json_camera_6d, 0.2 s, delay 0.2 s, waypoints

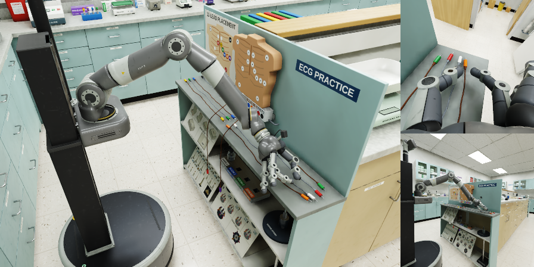R 338 160 1091, 51 79 -33, -79 28 -55, 15, tips 0 -21 175, 30 123 158, 0 17 177, -30 124 157. Base. Camera 1580, -2 -83 -56
{"arm": {"position": [0.338, 0.160, 1.091], "rotation": [0.347, -0.541, -0.766, -0.785, 0.279, -0.553], "gripper": 0.015, "thumb": [0.000, -0.021, 0.175], "index": [0.030, 0.123, 0.158], "middle": [0.000, 0.017, 0.177], "ring": [-0.030, 0.124, 0.157]}, "base": [0.000, 0.000, 0.000]}

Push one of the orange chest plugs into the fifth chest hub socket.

{"arm": {"position": [0.364, 0.208, 1.070], "rotation": [0.346, -0.541, -0.766, -0.784, 0.282, -0.553], "gripper": 0.016, "thumb": [0.000, -0.022, 0.176], "index": [0.030, 0.125, 0.157], "middle": [0.000, 0.019, 0.178], "ring": [-0.030, 0.125, 0.156]}, "base": [0.000, 0.000, 0.001]}
